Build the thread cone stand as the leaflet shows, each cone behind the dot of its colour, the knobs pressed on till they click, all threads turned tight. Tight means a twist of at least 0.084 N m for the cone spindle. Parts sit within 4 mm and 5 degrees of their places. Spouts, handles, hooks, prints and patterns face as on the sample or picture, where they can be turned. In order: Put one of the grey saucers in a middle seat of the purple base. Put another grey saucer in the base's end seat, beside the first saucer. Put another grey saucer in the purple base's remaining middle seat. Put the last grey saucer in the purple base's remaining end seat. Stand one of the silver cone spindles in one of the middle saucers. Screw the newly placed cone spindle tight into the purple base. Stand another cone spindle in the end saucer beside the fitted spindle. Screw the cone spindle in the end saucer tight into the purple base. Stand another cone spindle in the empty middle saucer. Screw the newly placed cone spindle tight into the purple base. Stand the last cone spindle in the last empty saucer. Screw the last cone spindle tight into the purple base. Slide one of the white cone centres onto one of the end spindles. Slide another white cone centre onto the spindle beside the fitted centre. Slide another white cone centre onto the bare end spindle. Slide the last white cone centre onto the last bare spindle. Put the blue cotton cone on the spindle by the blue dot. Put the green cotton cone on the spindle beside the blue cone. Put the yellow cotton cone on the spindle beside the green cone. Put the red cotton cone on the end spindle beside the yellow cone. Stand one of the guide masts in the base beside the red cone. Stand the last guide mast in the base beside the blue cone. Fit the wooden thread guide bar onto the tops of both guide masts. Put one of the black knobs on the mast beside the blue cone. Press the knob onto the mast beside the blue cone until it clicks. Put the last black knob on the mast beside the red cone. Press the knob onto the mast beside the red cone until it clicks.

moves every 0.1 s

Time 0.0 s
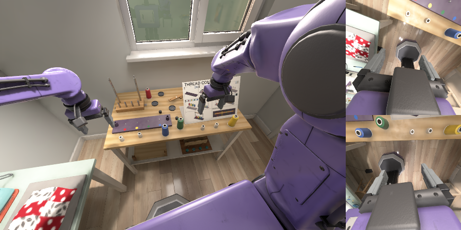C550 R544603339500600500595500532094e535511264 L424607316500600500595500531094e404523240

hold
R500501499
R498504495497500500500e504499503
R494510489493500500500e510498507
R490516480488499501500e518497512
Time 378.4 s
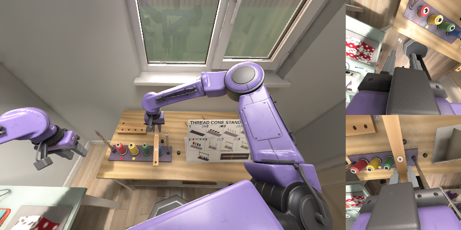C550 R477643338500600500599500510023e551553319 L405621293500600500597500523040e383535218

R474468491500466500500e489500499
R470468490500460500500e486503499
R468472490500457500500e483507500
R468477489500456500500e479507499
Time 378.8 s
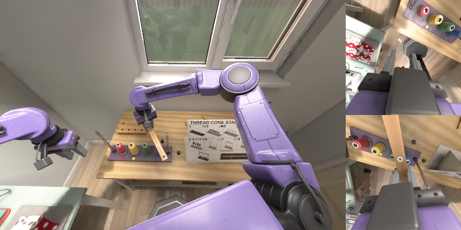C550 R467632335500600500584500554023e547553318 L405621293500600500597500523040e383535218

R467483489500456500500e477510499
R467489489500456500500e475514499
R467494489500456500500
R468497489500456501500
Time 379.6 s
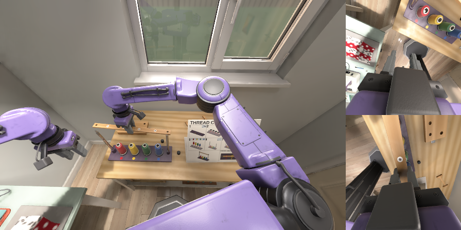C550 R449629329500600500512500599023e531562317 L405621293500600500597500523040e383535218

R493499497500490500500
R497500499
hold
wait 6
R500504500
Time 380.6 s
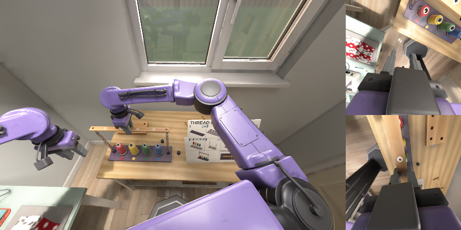C550 R447629328500600500503500600023e529564316 L405621293500600500597500523040e383535218

R500508501501499500500
R500512501
R500513500
R501513500
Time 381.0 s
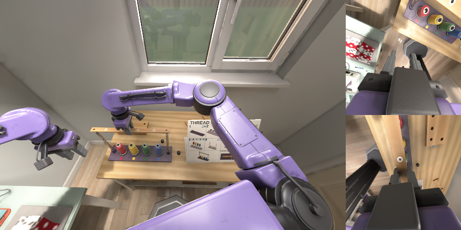C550 R446632328500600500502500600023e529565316 L405621293500600500597500523040e383535218

R501511500
R500507500
hold
hold
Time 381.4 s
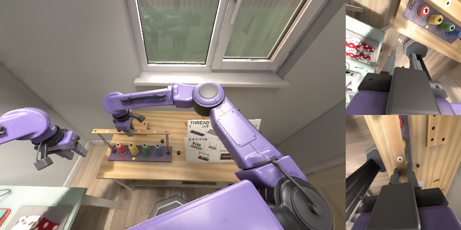C550 R446635328500600500502500600023e528566316 L405621293500600500597500523040e383535218

hold
R501502500
R501505500
R501508500
R500508500
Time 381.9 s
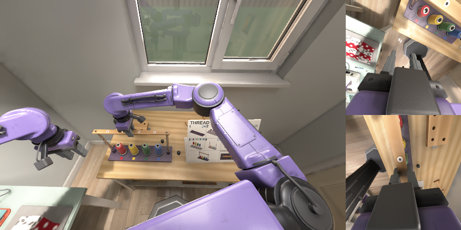C550 R447636328500600500502500600023e528567317 L405621293500600500597500523040e383535218

R500506500
R500503500500500500521
hold
hold
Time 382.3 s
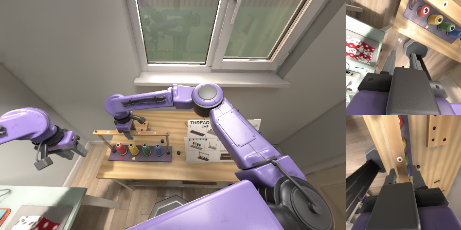C550 R447638328500600500502500600044e528567317 L405621293500600500597500523040e383535218

hold
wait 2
R500494500
R501487499e503496500
R502474498500501501500e506488500
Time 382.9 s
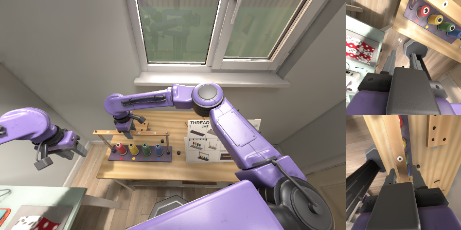C550 R447636328500600500502500600044e528567317 L405621293500600500597500523040e383535218

R507465496500502501500e510483501
R521465487499506500500
R537474478499511500500
R549484471499514500500
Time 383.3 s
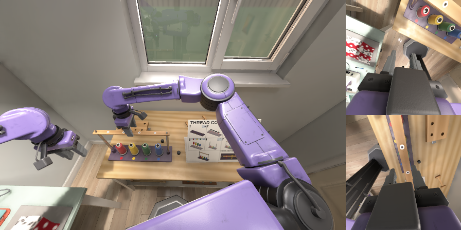C550 R450627326500600500506500600044e536559317 L405621293500600500597500523040e383535218

R553491469500514500500e550476504
R547495473500513499500e542482502
R537498478499510499500
R525499485499507499500
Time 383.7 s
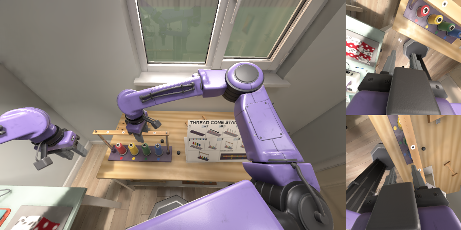C550 R467623316499600501523499597044e550552319 L405621293500600500597500523040e383535218

R517501489499505499500
R518504489500505499500
R524510486500507500500
R529524483500508500500e522505502
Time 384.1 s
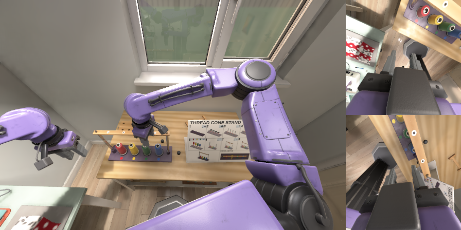C550 R474624312500600501529500596044e556550318 L405621293500600500597500523040e383535218

R531539482499509500500e520513505
R528551483499508500500e514520507
R524558486499507499500e508523508
R522561487500506499500e502526508
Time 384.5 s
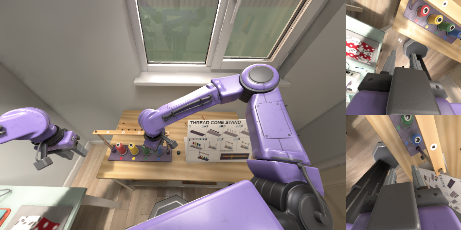C550 R483637307499600500537500593044e561555320 L405621293500600500597500523040e383535218

R520562487500505500500e501528508
R519558488500505500500e499527507
R518552489500504500500e499527506
R514540492500503500500e501522505
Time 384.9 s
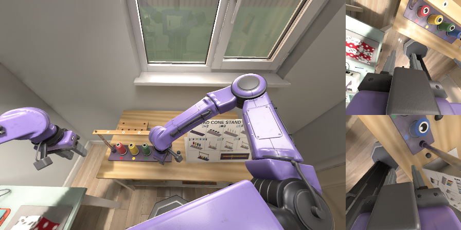C550 R490659302500600500544500590044e561564322 L405621293500600500597500523040e383535218

R509527494500502500500
R505515497
hold
hold
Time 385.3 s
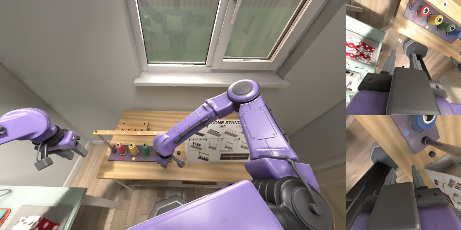C550 R493667301500600500545500589044e561569323 L405621293500600500597500523040e383535218

hold
B500500501
B500500511
B500500529
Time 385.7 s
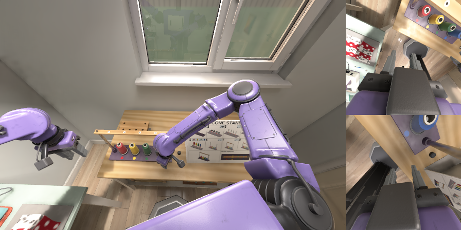C550 R492667301500600500545500589044e562569322 L405621293500600500597500523040e383535219

L499500499 B500500547
R497499499 B500500554
B500500550
B500500536
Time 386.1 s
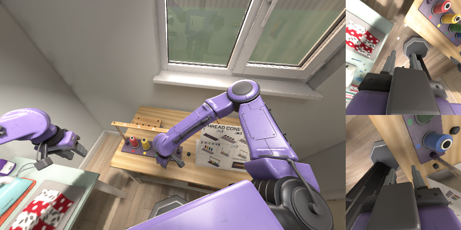C550 R493667301500600500545500589044e563569323 L405621293500600500597500523040e384535220

R502500500 B500500516
hold
hold
L501500501
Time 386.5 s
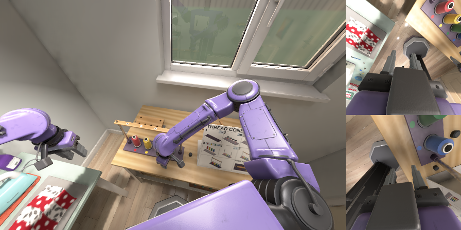C550 R492667300500600500545500589044e560569323 L404621293500600500597500523040e382535217

hold
hold
R500500500
hold
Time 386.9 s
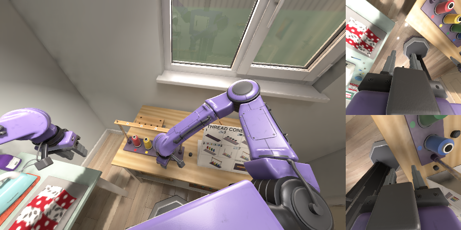C550 R493667301500600500545500589044e561569323 L405621293500600500597500523040e383535218

hold
R501494499500499500500
R504489498500496499500
R516487496499487496500
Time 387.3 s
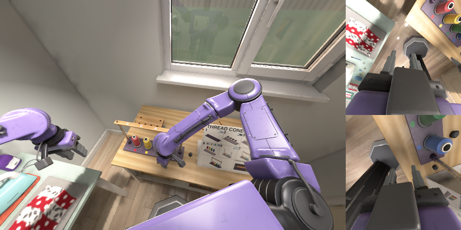C550 R493665300501600500543500590044e562568323 L405621293500600500597500523040e383535218

R530489493498476493500e516493497
R543493490497466490500e521495497
R550497490497460488500e521497497
R551499494499457486500e517496497
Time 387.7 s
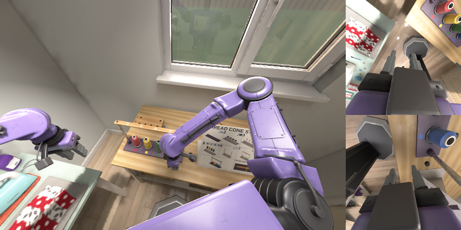C550 R507663297512599500506500600044e568566322 L405621293500600500597500523040e383535218

R549499499501455486500e513495496
R544499508503455486500e513494497
R539499517504455486500e511495497
R532499526506458487500e512496497
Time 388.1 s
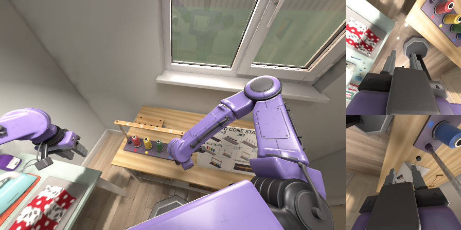C550 R522662300524596512455500589044e573564321 L405621293500600500597500523040e383535218

R525499530506462489500e511498496
R517499527506470492500
R511499522505478494500
R507499517504484496500
